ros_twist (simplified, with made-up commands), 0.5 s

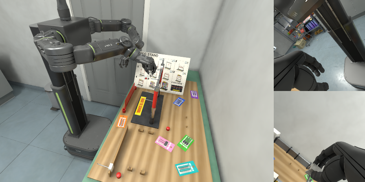R 620 -141 337, 33 3 -94, 94 -3 33, 9, tips 13 27 104, 20 49 106, 6 49 105, -9 35 47, -18 35 43. L 381 113 212, -6 -6 -100, 73 68 -9, 21, tips 12 -23 105, 20 -57 106, 5 -57 105, -8 -34 55, -18 -33 50. Base. Camera 688 -805 706, -16 78 -60, 97 24 4

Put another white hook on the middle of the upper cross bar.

right_twist: {linear: {x: 0.056, y: 0.098, z: -0.016}, angular: {x: -0.06, y: -0.19, z: -0.02}}
right_gripper: {position: 0.000}
right_thumb: {thumb_x: 0.000, thumb_y: 0.000, thumb_z: 0.000}
right_index: {index_x: 0.000, index_y: 0.000, index_z: 0.000}
right_middle: {middle_x: 0.000, middle_y: 0.000, middle_z: 0.000}
right_ring: {ring_x: 0.000, ring_y: 0.000, ring_z: 0.000}
right_little: {little_x: 0.000, little_y: 0.000, little_z: 0.000}
left_twist: {linear: {x: 0.000, y: 0.002, z: 0.000}, angular: {x: 0.00, y: 0.00, z: 0.00}}
left_gripper: {position: 0.021}
left_thumb: {thumb_x: 0.000, thumb_y: 0.000, thumb_z: 0.000}
left_index: {index_x: 0.000, index_y: 0.000, index_z: 0.000}
left_middle: {middle_x: 0.000, middle_y: 0.000, middle_z: 0.000}
left_ring: {ring_x: 0.000, ring_y: 0.000, ring_z: 0.000}
left_little: {little_x: 0.000, little_y: 0.000, little_z: 0.000}
cmd_vel: {linear: {x: 0.000, y: 0.000}, angular: {z: 0.000}}
